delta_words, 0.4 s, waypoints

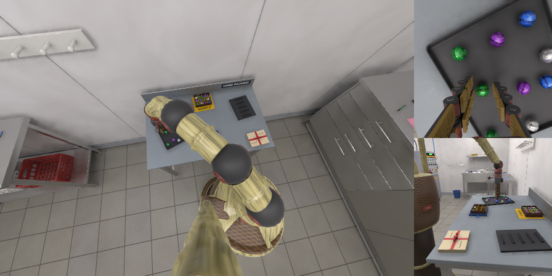R -313 961 438, 1 100 -1, 99 -1 12, 34. Base. Camera 998, 0 93 36, 100 -1 0

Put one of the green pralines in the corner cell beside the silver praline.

R left 1 down 7 tipaway 0 B500500500
